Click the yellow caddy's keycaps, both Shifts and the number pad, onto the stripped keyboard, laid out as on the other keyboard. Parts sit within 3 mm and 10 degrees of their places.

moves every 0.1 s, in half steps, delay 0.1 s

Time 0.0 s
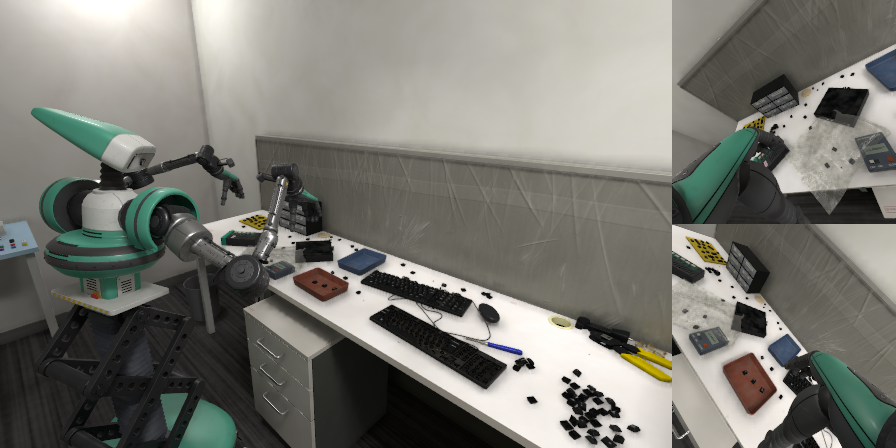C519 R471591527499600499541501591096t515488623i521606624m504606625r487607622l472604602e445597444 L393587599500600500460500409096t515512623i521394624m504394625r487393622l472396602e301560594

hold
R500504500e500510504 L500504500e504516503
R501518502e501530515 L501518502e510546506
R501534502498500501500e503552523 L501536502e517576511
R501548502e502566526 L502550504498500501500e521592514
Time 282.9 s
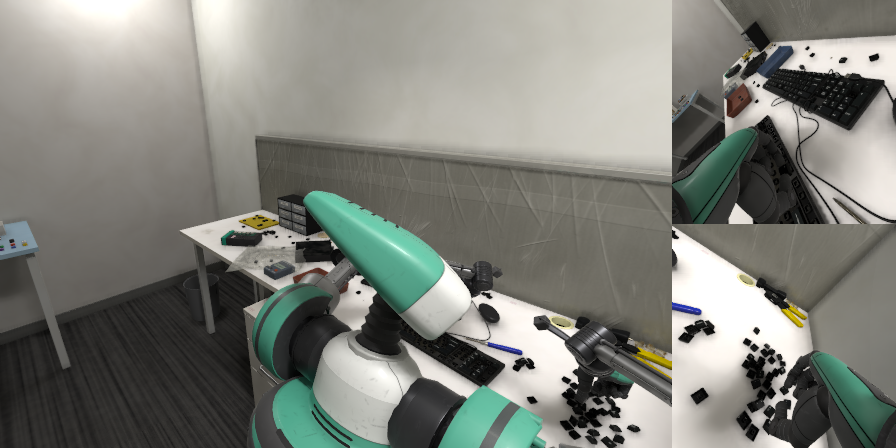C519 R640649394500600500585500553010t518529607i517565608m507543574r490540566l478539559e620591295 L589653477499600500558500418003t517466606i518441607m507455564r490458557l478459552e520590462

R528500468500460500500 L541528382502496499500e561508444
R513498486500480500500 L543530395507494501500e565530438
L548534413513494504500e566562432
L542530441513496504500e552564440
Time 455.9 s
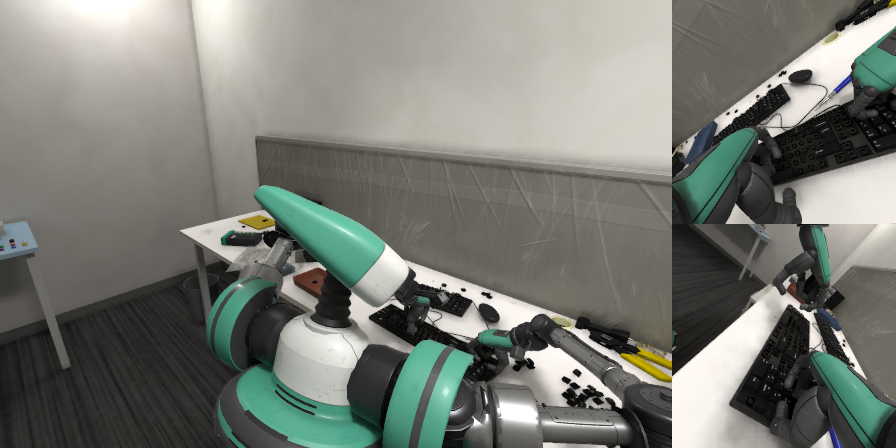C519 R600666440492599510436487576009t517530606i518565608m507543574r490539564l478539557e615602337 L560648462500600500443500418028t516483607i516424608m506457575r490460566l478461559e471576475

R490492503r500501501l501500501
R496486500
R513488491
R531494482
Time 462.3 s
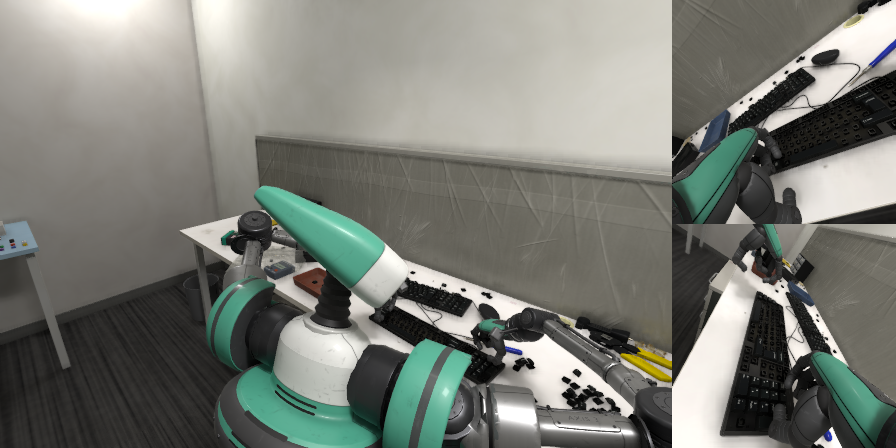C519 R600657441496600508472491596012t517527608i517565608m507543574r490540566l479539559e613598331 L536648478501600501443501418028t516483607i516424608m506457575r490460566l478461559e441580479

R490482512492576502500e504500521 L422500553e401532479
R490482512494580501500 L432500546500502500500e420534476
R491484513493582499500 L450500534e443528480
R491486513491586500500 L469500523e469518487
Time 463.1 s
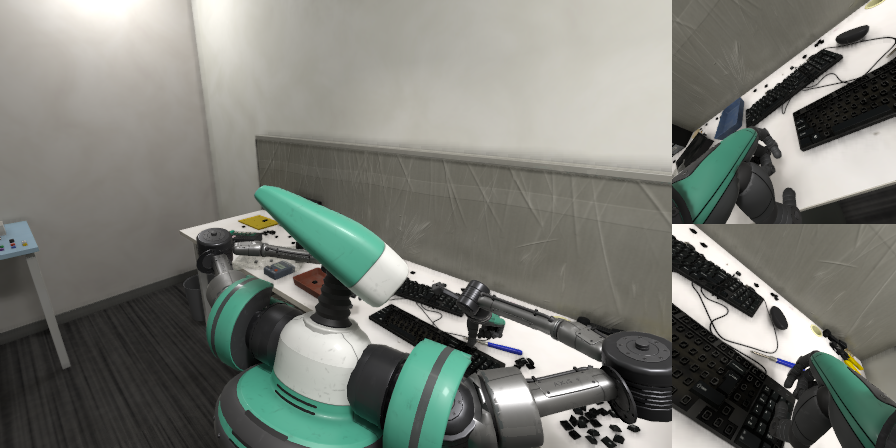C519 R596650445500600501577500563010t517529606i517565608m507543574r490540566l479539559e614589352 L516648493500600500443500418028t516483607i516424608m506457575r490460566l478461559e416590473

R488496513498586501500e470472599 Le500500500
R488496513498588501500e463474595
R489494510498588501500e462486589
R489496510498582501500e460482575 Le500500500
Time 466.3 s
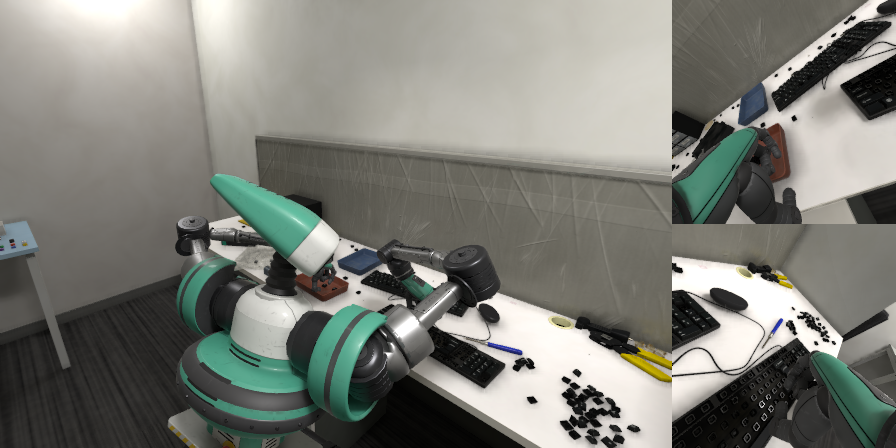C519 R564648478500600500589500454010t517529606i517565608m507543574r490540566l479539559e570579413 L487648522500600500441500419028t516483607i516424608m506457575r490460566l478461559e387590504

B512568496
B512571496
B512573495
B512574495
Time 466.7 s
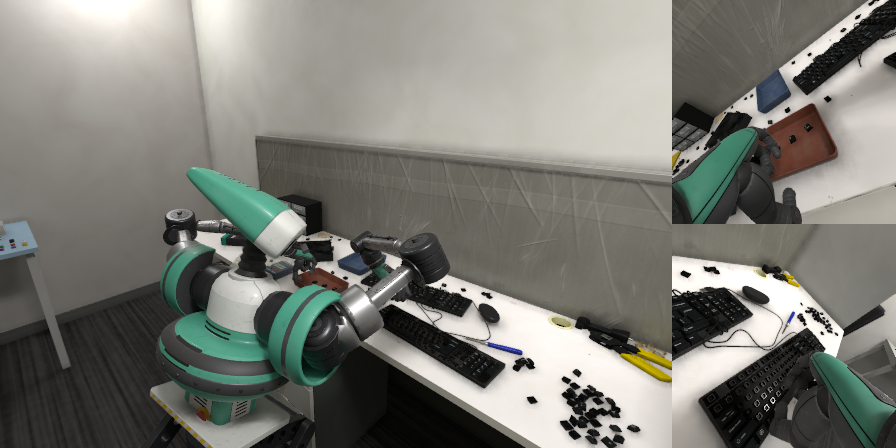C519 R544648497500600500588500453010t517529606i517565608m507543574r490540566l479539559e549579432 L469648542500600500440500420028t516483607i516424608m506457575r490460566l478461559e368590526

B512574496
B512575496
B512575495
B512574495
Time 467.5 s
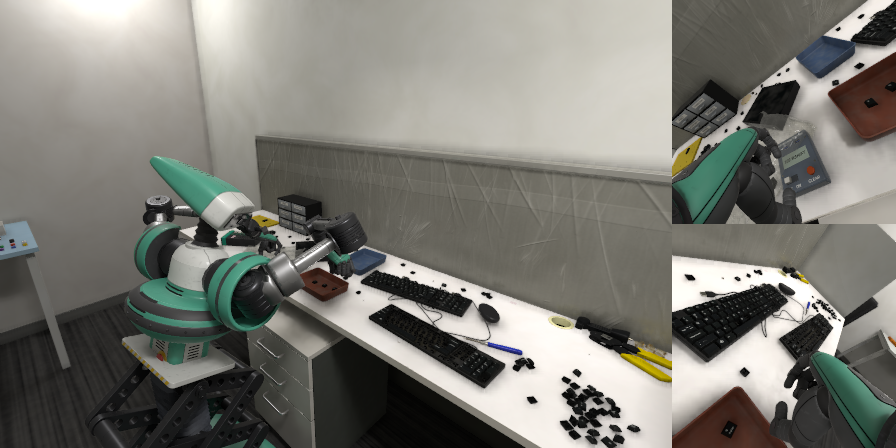C519 R502648540501600500587499450010t517529606i517565608m507543574r490540566l479539559e506579475 L428648587500600500438500422028t516483607i516424608m506457575r490460566l478461559e328590573

B511563496
B510560496
B509556496
B508551496
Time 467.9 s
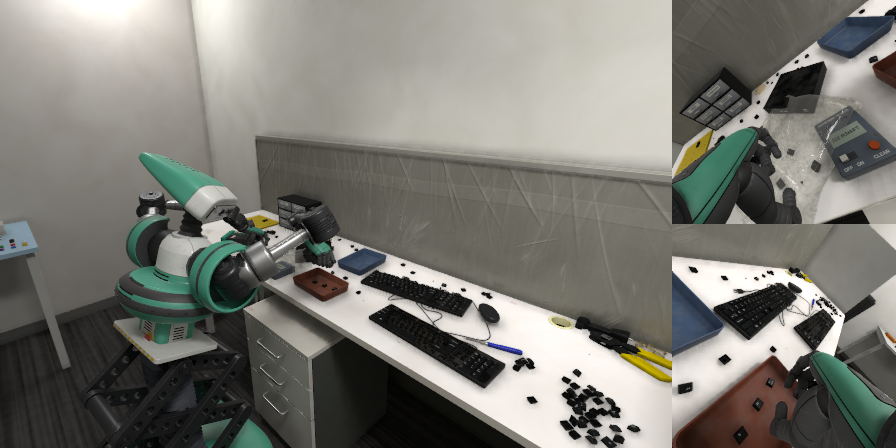C519 R485648559501600500586499449010t517529606i517565608m507543574r490540566l479539559e488579493 L411648607500600500437500422028t516483607i516424608m506457575r490460566l478461559e310590594

B508546497
B507542498
B506537498
B505531498
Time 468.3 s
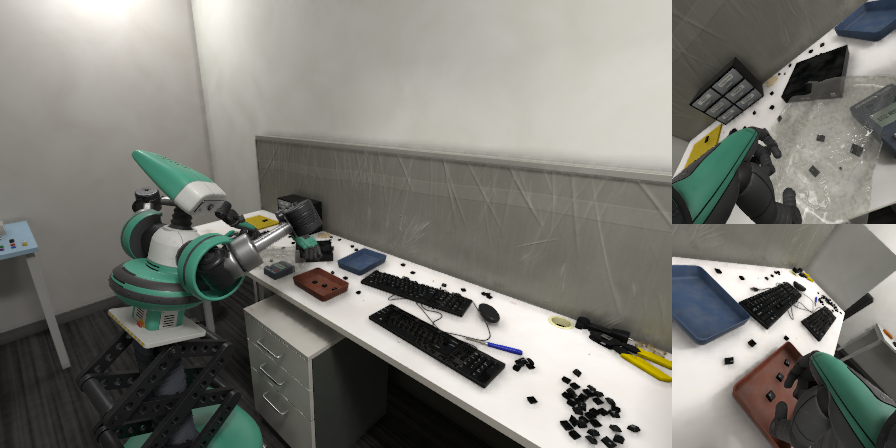C519 R473648571501600500586499448010t517529606i517565608m507543574r490540566l479539559e474579508 L400648620500600500436500423028t516483607i516424608m506457575r490460566l478461559e298590610

B504526498
B503520499
B502514499
B501507500
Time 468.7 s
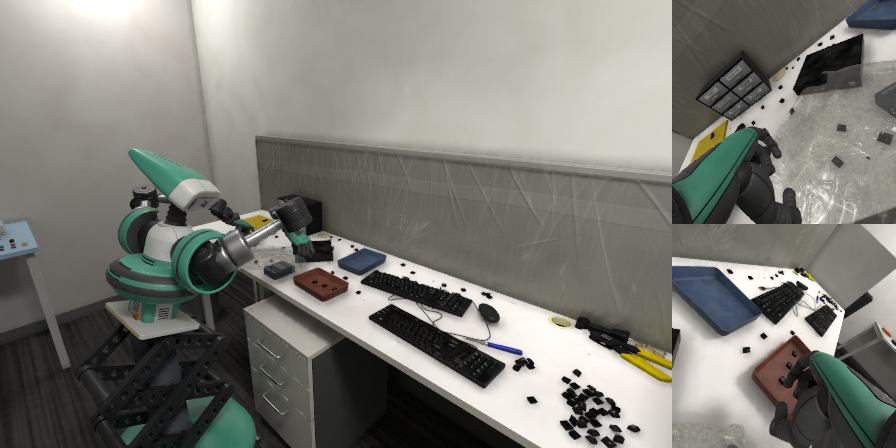C519 R465648581501600500585499448010t517529606i517565608m507543574r490540566l479539559e467579516 L392648630500600500436500423028t516483607i516424608m506457575r490460566l478461559e291590619

B501503500
B501504500
B503510499
B505517499
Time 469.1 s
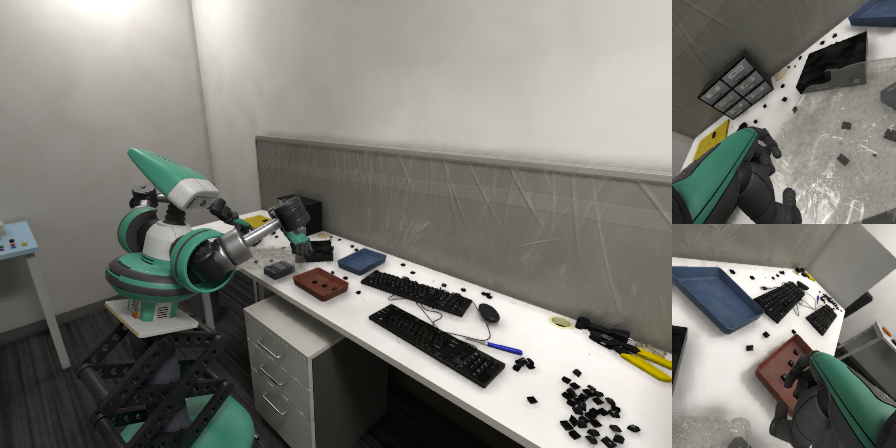C519 R464648582501600500585500448010t517529606i517565608m507543574r490540566l479539559e465579518 L390648632500600500436500423028t516483607i516424608m506457575r490460566l478461559e289590621

B507523499
B508528498
B509533497
B510538497
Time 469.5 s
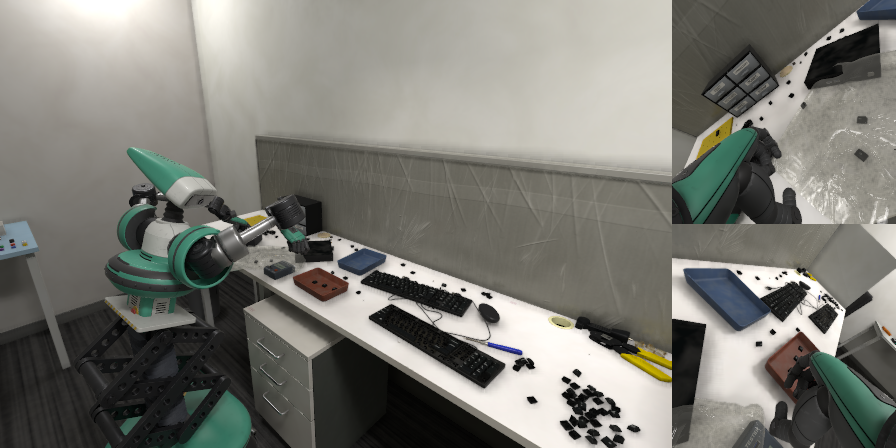C519 R459648589500600500585500448010t517529606i517565608m507543574r490540566l479539559e460579525 L386648638500600500436500423028t516483607i516424608m506457575r490460566l478461559e285590629

B512543497
B514548497
B515552497
B516556497
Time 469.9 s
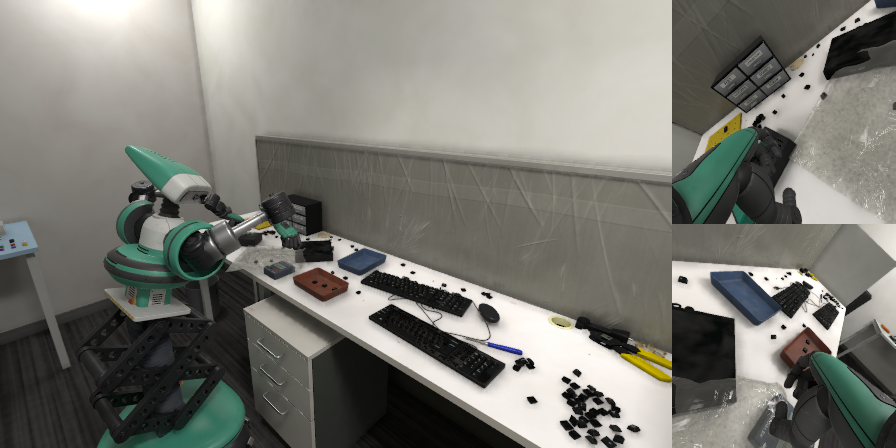C519 R450648602500600500585500447010t517529606i517565608m507543574r490540566l479539559e450579539 L378648652500600500435500424028t516483607i516424608m506457575r490460566l478461559e275590644

B517559496
B518563496
B519566496
B520568496
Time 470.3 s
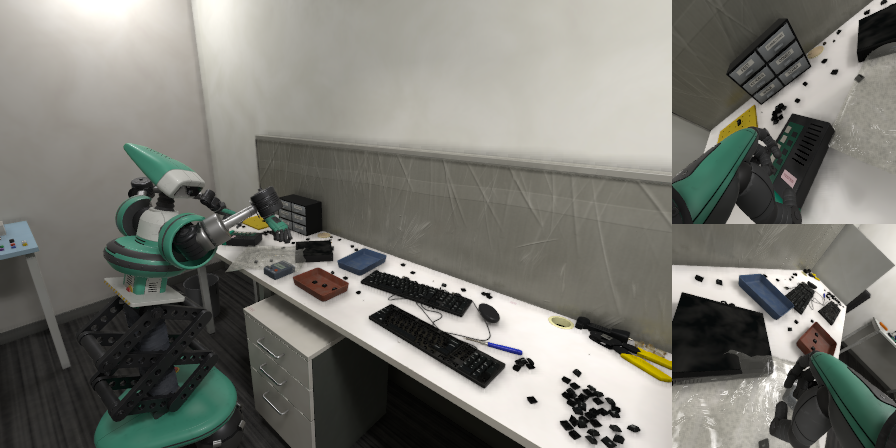C519 R435648624500600500584500446010t517529606i517565608m507543574r490540566l479539559e435579559 L364648675500600500434500425028t516483607i516424608m506457575r490460566l478461559e262590667

B520570495
B521571495
B521572495
B521573496
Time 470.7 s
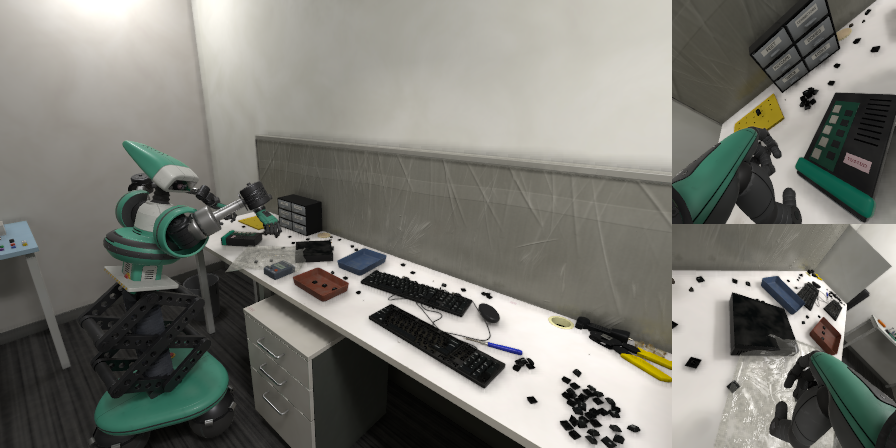C519 R420648649501600500583500445010t517529606i517565608m507543574r490540566l479539559e419579583 L349648700500600500433500426028t516483607i516424608m506457575r490460566l478461559e247590693

B521573496
B521572496
B521571495
B520570495
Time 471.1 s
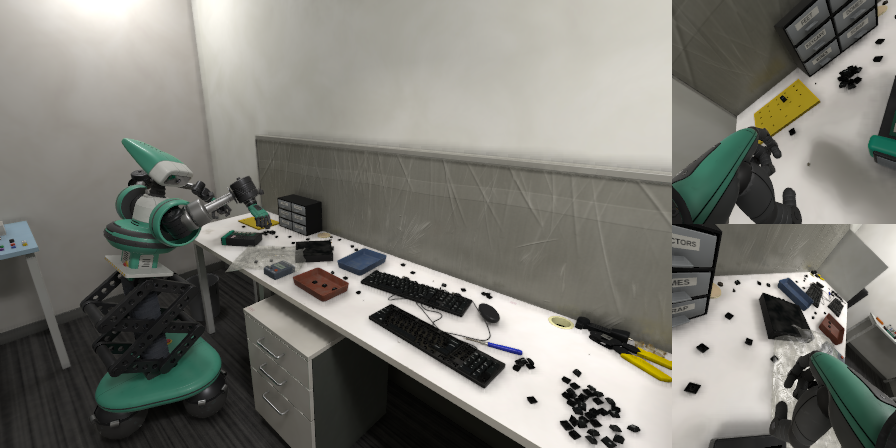C519 R404648675501600500583499444010t517529606i517565608m507543574r490540566l479539559e402579609 L333648727500600500432500426028t516483607i516424608m506457575r490460566l478461559e232590721

B520569495
B519567496
B518564496
B517560496
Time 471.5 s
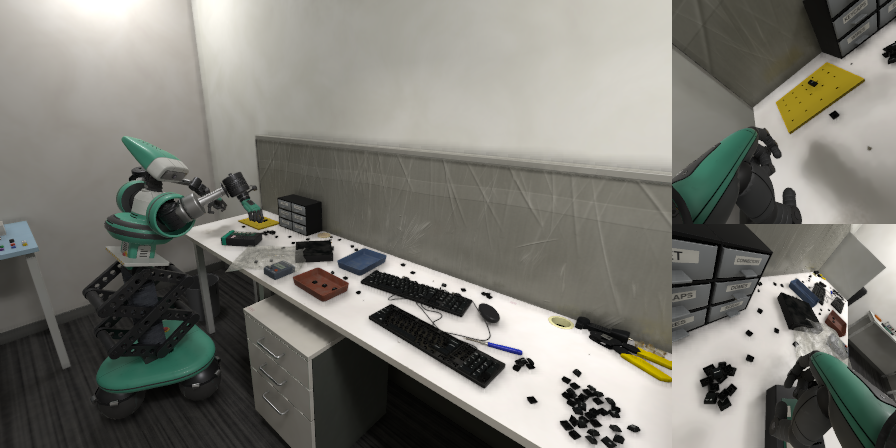C519 R389648699501600500582499443010t517529606i517565608m507543574r490540566l479539559e386579633 L319648753500600500431500427028t516483607i516424608m506457575r490460566l478461559e218590748

B516556496
B515552497
B514548497
B513544497
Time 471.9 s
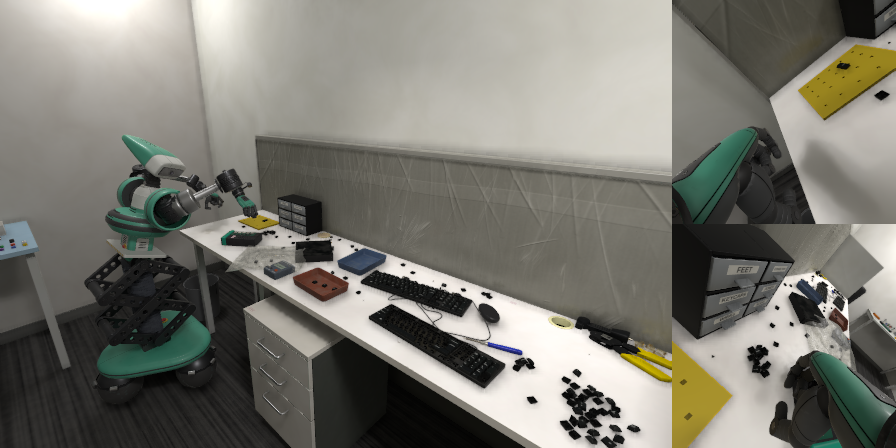C519 R378648717501600500581499442010t517529606i517565608m507543574r490540566l479539559e374579654 L309648771500600500430500428028t516483607i516424608m506457575r490460566l478461559e206590770

B511539498
B510534498
B508529498
B506523498
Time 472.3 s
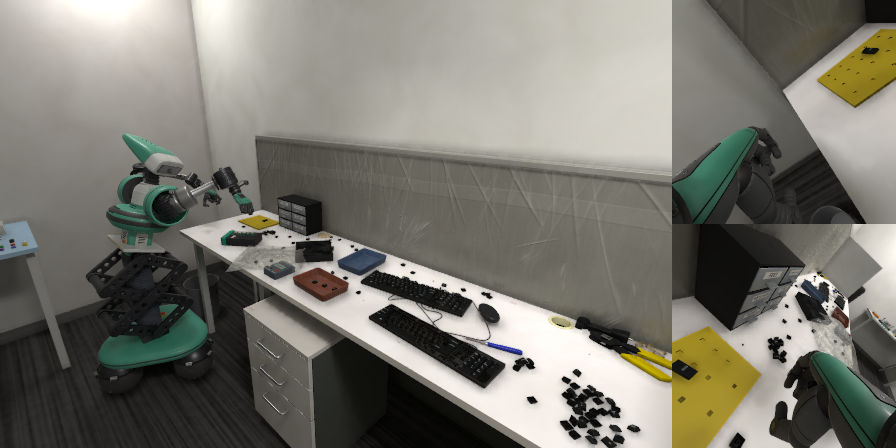C519 R368648734501600500581499441010t517529606i517565608m507543574r490540566l479539559e365579668 L300648789500600500430500429028t516483607i516424608m506457575r490460566l478461559e198590785

B505517499
B504511500
B502506500
hold
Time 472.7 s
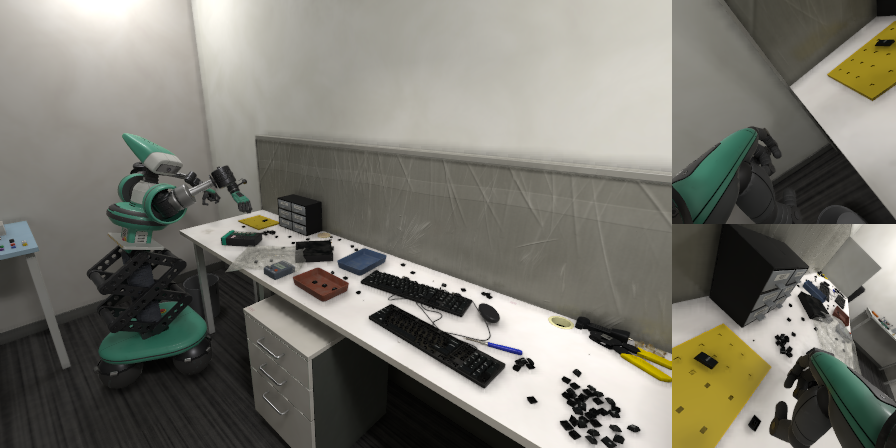C519 R365648740501600500581499441010t517529606i517565608m507543574r490540566l479539559e361579675 L296648795500600500430500429028t516483607i516424608m506457575r490460566l478461559e195590793

hold
hold
hold
hold
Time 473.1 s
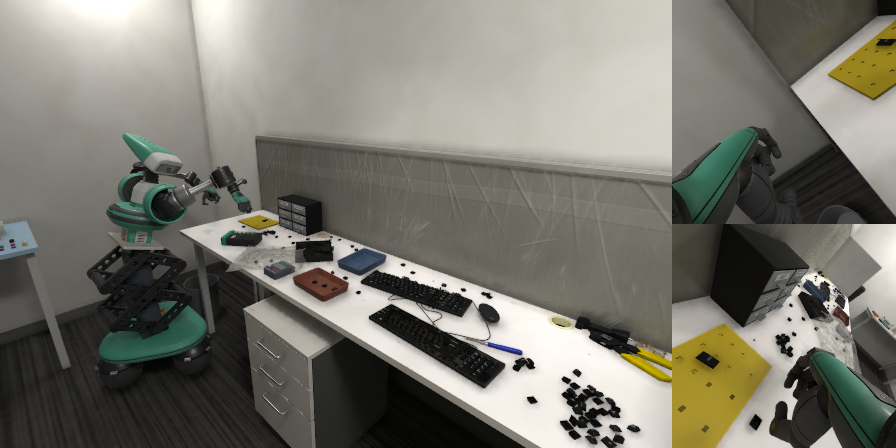C519 R365648740501600500581500441010t517529606i517565608m507543574r490540566l479539559e361579675 L296648796500600500430500429028t516483607i516424608m506457575r490460566l478461559e194590793

R508502507
R518504518
R536510535
R551518552500498500500
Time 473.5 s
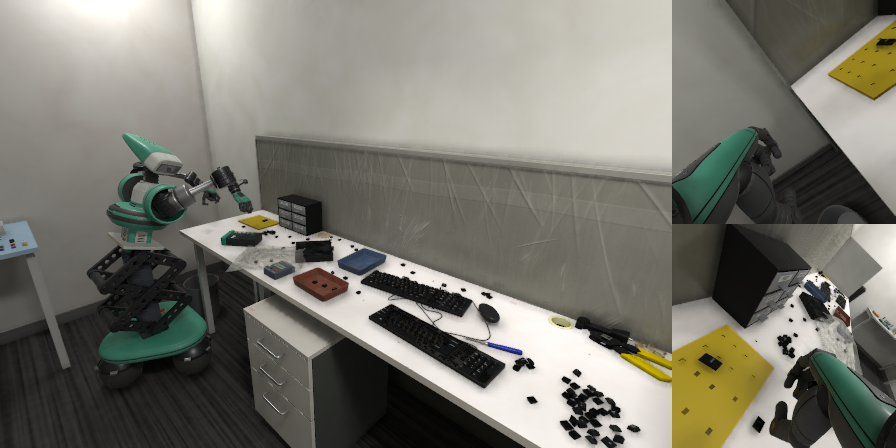C519 R366649742500600500581500441010t517529606i517565608m507543574r490540566l479539559e360580677 L296648796500600500430500429028t516483607i516424608m506457575r490460566l478461559e194590793

R564536564
R568550566e479542560
R560558559502498499500e478548558
R550554549e478546549
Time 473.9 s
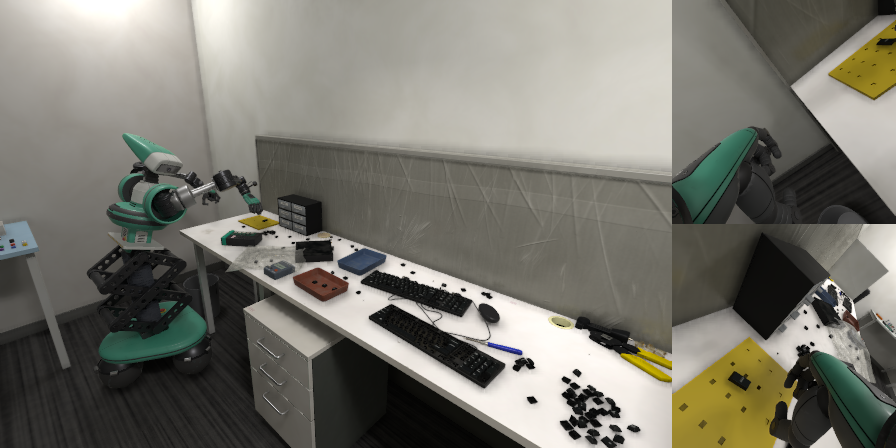C519 R379656755500600499581500441010t517529606i517565608m507543574r490540566l479539559e357587687 L296648796500600500430500429028t516483607i516424608m506457575r490460566l478461559e194590793

R532542533
R518528518
R508514507
hold
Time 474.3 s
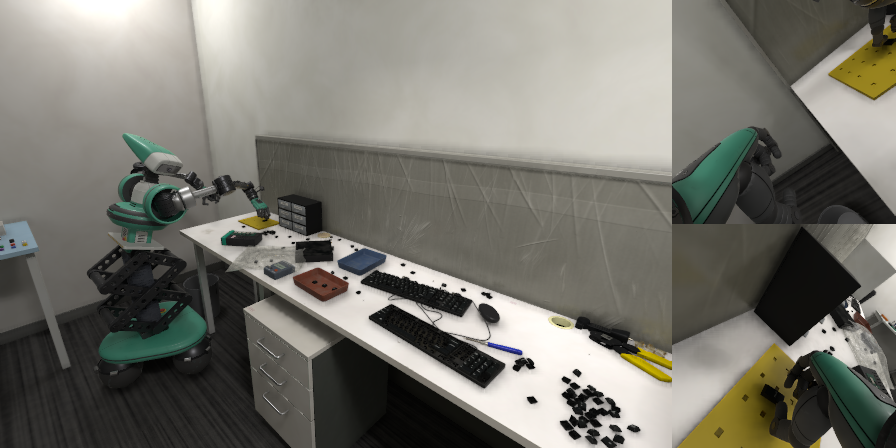C519 R386665762500600500582500442010t517529606i517565608m507543574r490540566l479539559e354595695 L296648796500600500430500429028t516483607i516424608m506457575r490460566l478461559e194590793

R500500500
hold
R500500500
R501508502498498501500
R502514504496498500500
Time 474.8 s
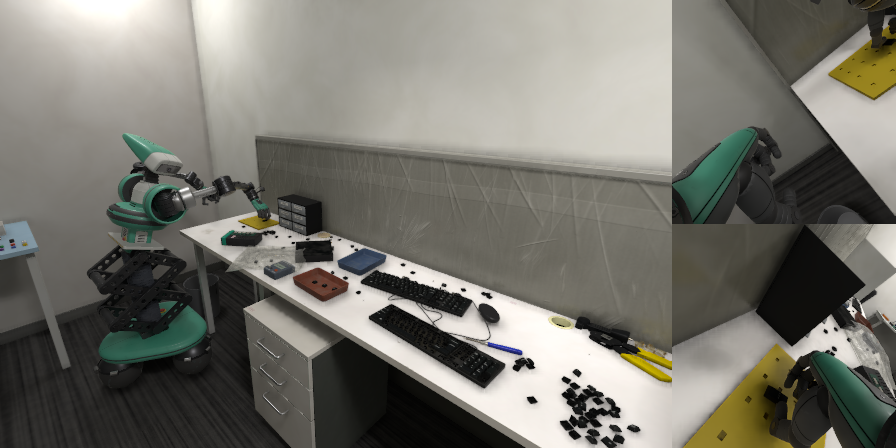C519 R387666763500600500582500442010t517529606i517565608m507543574r490540566l479539559e354595695 L296648796500600500430500429028t516483607i516424608m506457575r490460566l478461559e194590793

R502518504
R501516502
R500510500
hold
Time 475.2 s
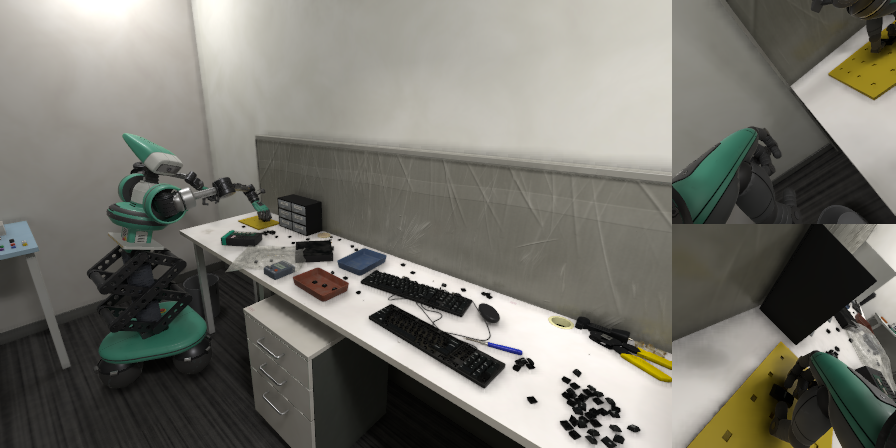C519 R387669763500600498582499443010t517529606i517565608m507543574r490540566l479539559e353598697 L296648796500600500430500429028t516483607i516424608m506457575r490460566l478461559e194590793

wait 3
Rt500501500i500499500
Rt500504500i500495500
hold
Rt500504500
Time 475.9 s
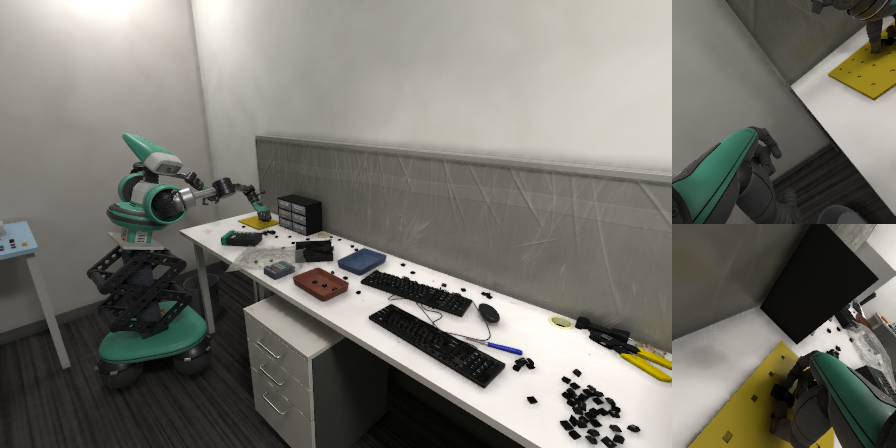C519 R387670763500600498582499443008t517530606i518563607m507543574r490540566l479539559e353598697 L296648796500600500430500429028t516483607i516424608m506457575r490460566l478461559e194590793

Ri500501500
Rt500499499i500499499
Rt501501498i501496498m500500498r500501498l500500498
Rm500500497r500500497
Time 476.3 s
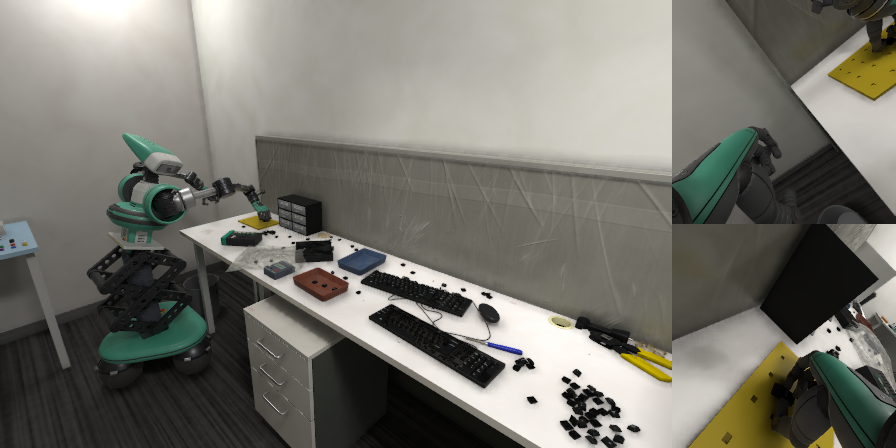C519 R387670763500600498582499443004t517533606i518562607m507543574r490540566l479539559e353598697 L296648796500600500430500429028t516483607i516424608m506457575r490460566l478461559e194590793

Rt500502499m500500497l501500497
Rt500503500i500497500m500500497r500500497
Rm500500497r500500497l501500498
R500498500t500503499m500500497l500500498
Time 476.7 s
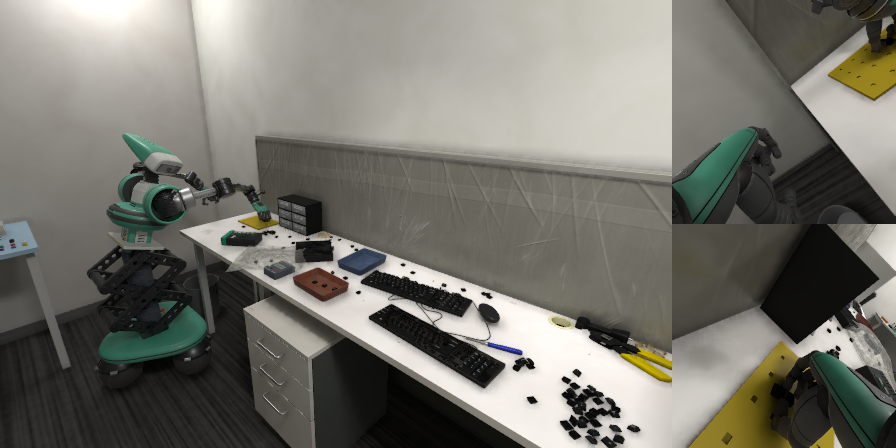C519 R387670763500600498582499443004t518533606i518560607m507543570r490540563l479539556e353598697 L296648796500600500430500429028t516483607i516424608m506457575r490460566l478461559e194590793

R500488500i501496499m500500497r500500497l500500498
R500474500
R496462497500490500500t500504498m500501498r500501498l500501498
R489458492500476500500
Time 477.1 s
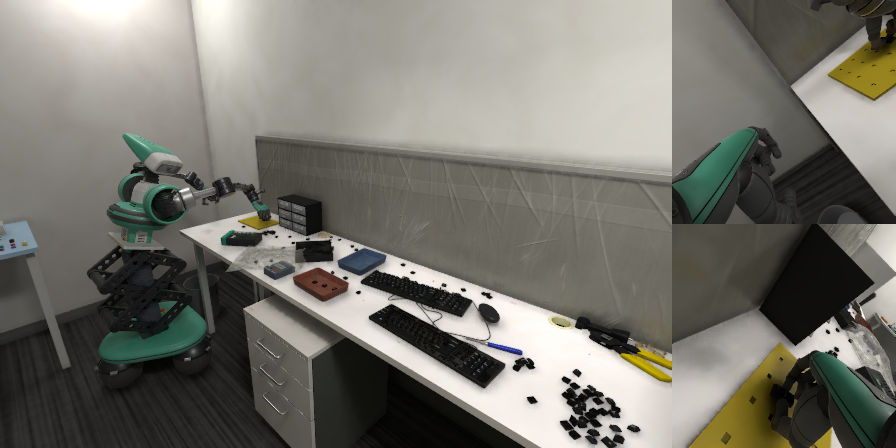C519 R387667763500600498582499443003t518533606i519559608m507543567r490540559l479539554e353597697 L296648796500600500430500429028t516483607i516424608m506457575r490460566l478461559e194590793

R484460486500452500500e530448444
R477468482501430502500t500503499i500496498m500501499r499501499l500501499e537444423
R474474480501418502500e538450411
R471476479502416499500
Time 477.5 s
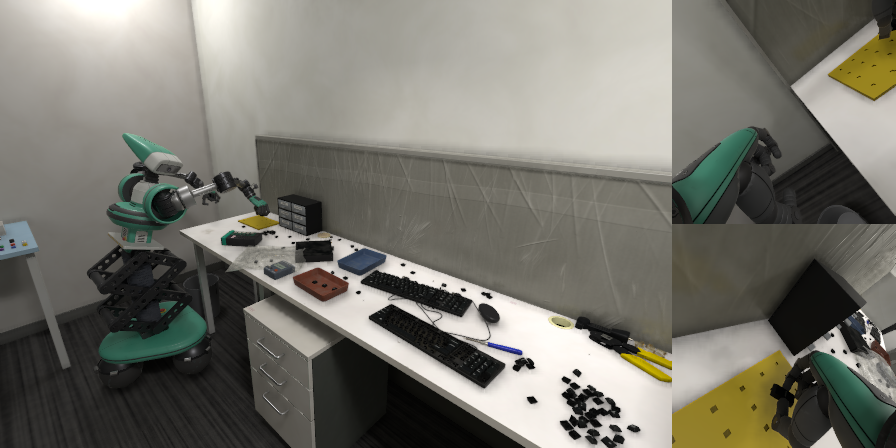C519 R384659761500600499596499472003t518533606i518559608m507544565r490541558l479541552e358587686 L296648796500600500430500429028t516483607i516424608m506457575r490460566l478461559e194590793

R471476479502416499500
R471476479500416500500e527486403
R471480479500416500500e522496410
R471482479500416500500e517502410
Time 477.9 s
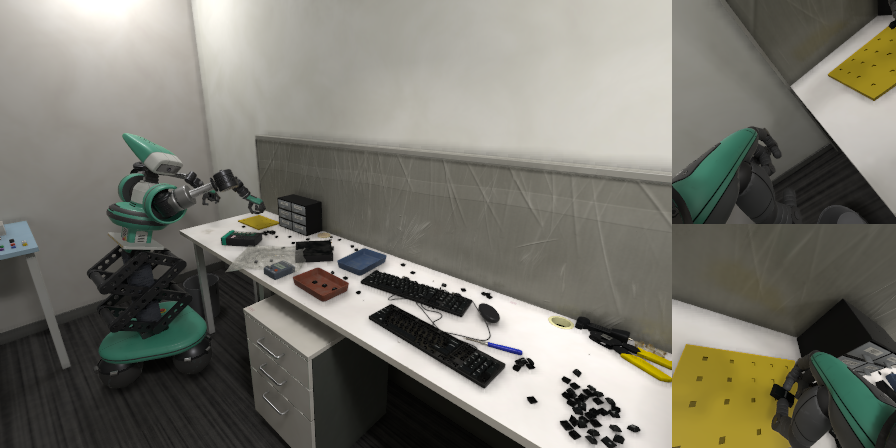C519 R378655757501600499594500533004t518533606i518559608m507545565r490541558l478541552e365582666 L296648796500600500430500429028t516483607i516424608m506457575r490460566l478461559e194590793

R474482480501416502500e512506418
R473486478500416500500
R474488480500416500500
R474490480500416500500
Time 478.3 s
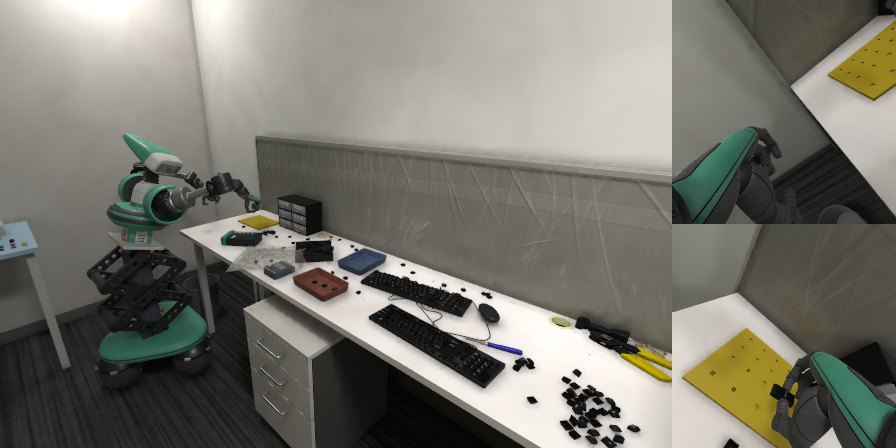C519 R372651752501600500558500582004t518533606i518559608m507545565r490541558l478541552e368583649 L296648796500600500430500429028t516483607i516424608m506457575r490460566l478461559e194590793

R474492480500416500500
R474494480498416501500
R473496478498414501500e506530490
R474496480498416501500e505524502
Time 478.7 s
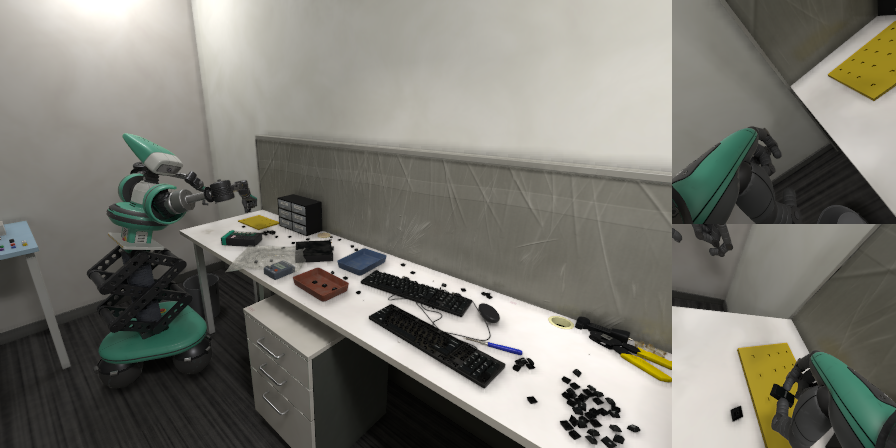C519 R366649748501600500500500600004t518533606i518559608m507545565r490541558l478541552e369589640 L296648796500600500430500429028t516483607i516424608m506457575r490460566l478461559e194590793

R477496482499428503500
R482498487499446503500
R489498492499468503500
R495498498
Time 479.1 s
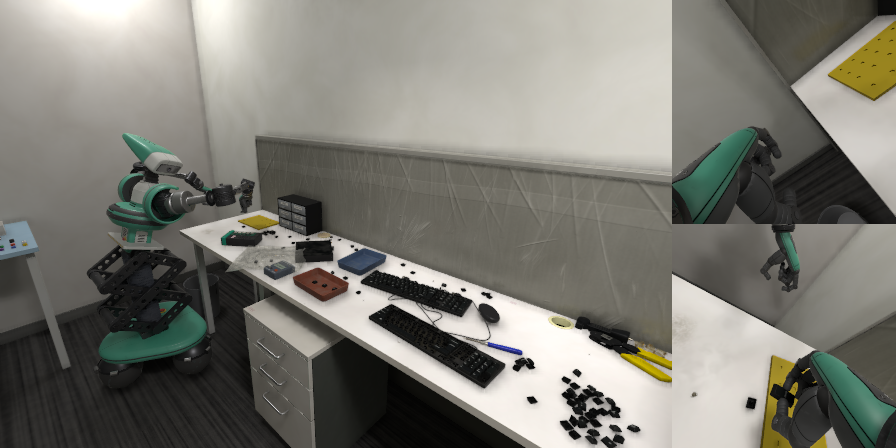C519 R361649744500600500450500587004t518533606i518559608m507545565r490541558l478541552e370594641 L296648796500600500430500429028t516483607i516424608m506457575r490460566l478461559e194590793

hold
hold
hold
B499497500
B498492500
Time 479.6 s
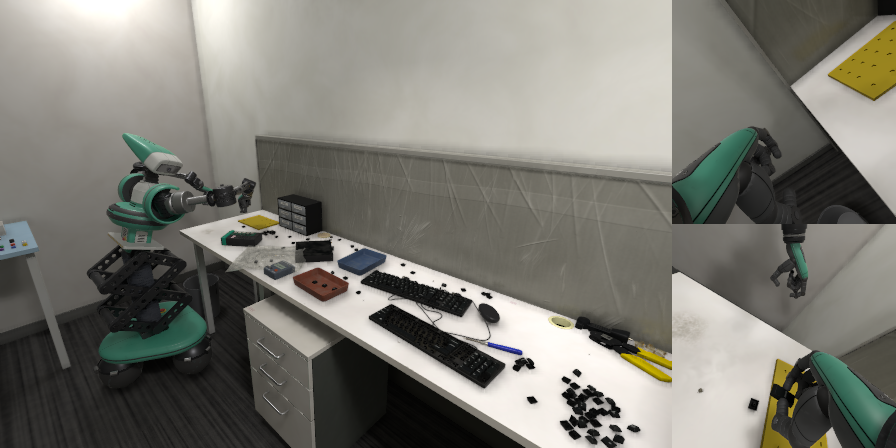C519 R360648744500600500446500584004t518533606i518559608m507545565r490541558l478541552e370594642 L296648796500600500430500429028t516483607i516424608m506457575r490460566l478461559e194590793

B496486501
B494480501
B493473502
B491467502
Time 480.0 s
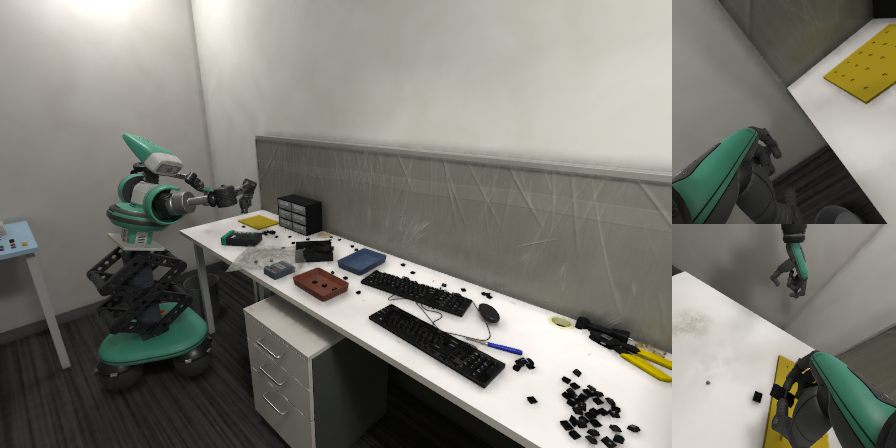C519 R362648741500600500446500584004t518533606i518559608m507545565r490541558l478541552e373594638 L298648793500600500430500429028t516483607i516424608m506457575r490460566l478461559e197590788

B490462502
B488457502
B487452503
B486448503
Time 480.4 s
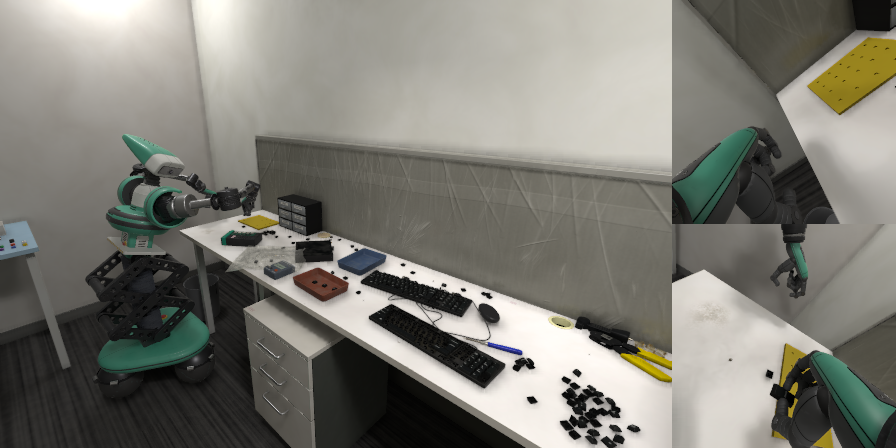C519 R371648727500600500445500584004t518533606i518559608m507545565r490541558l478541552e381594624 L306648778500600500430500428028t516483607i516424608m506457575r490460566l478461559e204590774

B485445503
B484442503
B484440503
B483438503
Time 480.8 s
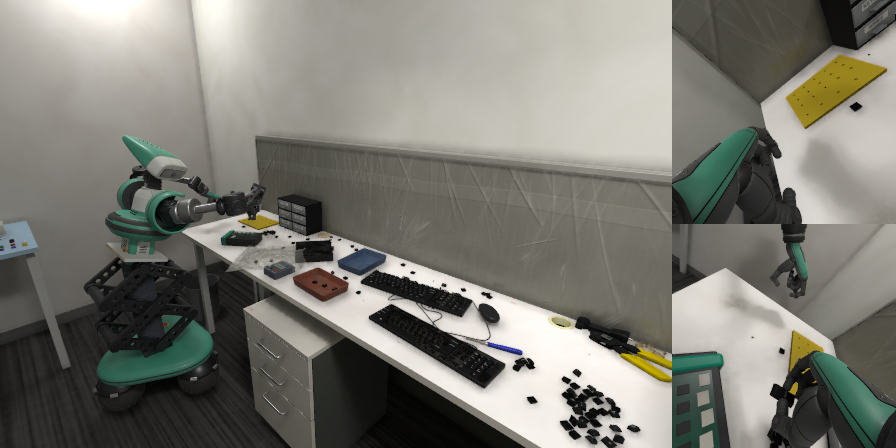C519 R382648707500600500444500583004t518533606i518559608m507545565r490541558l478541552e394594605 L317648758500600500431500428028t516483607i516424608m506457575r490460566l478461559e215590753

B483438504
Rt501503499i501495497r500501500 B483438504
B484438503
B484439503
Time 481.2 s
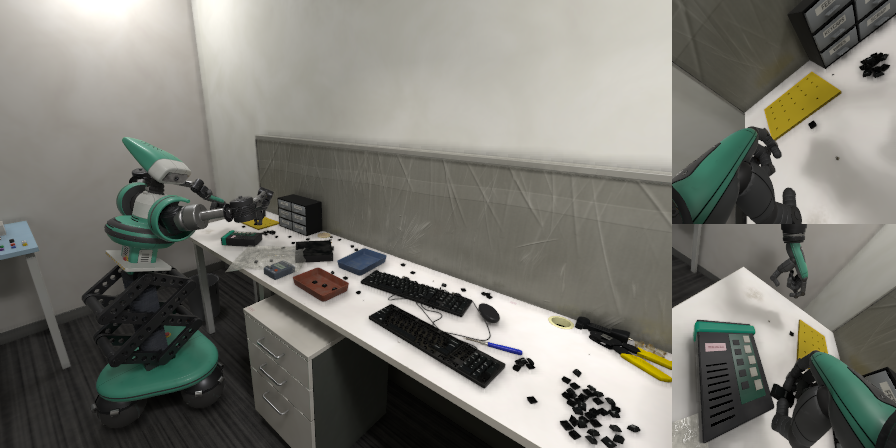C519 R396648685500600500444500583004t518533606i518559608m507545565r490541558l478541552e408594583 L330648735500600500432500427028t516483607i516424608m506457575r490460566l478461559e228590729

B484442503
B484445503
B485448503
B487451503
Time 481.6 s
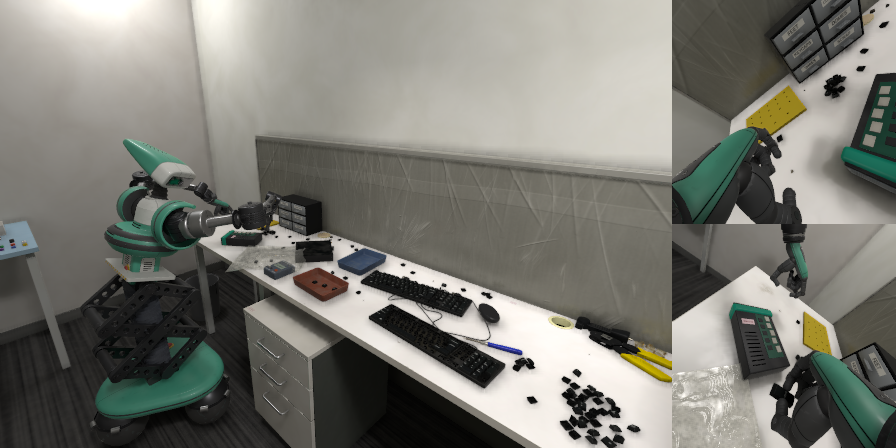C519 R409648664499600500443500582004t518533607i518559607m507545565r490542558l478541552e422595562 L343648713500600500432500426028t516483607i516424608m506457575r490460566l478461559e241590707

B489456503
B490461502
B491467502
B492472501
